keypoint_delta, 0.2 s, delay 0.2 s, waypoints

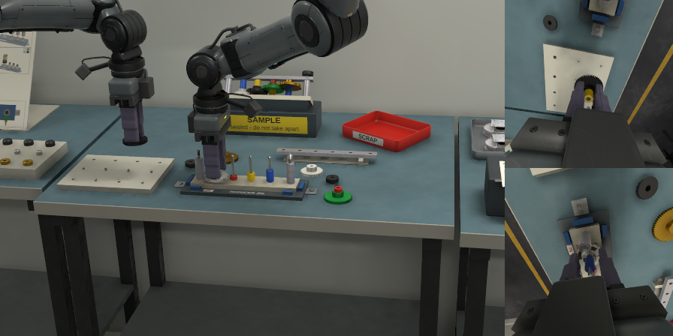R -101 650 1533, 0 100 0, 22 0 98, 34. L -262 583 1570, 0 100 0, -21 0 -98, 18. Base. Camera 693, -2 39 92, 100 4 0

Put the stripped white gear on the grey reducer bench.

R500504500508499534493499468 L500500500504500517496500483 B500500500
